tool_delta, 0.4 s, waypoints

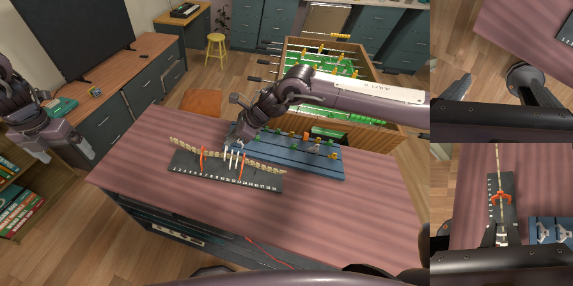R 47 468 409, -52 85 11, 22 0 98, 17. L -410 410 294, 0 100 0, 99 0 11, 110. Base. Head -7 50. Camera 676, 0 77 64, 100 0 0

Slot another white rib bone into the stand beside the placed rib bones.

R477500537500500500483 L500500500 B500500500
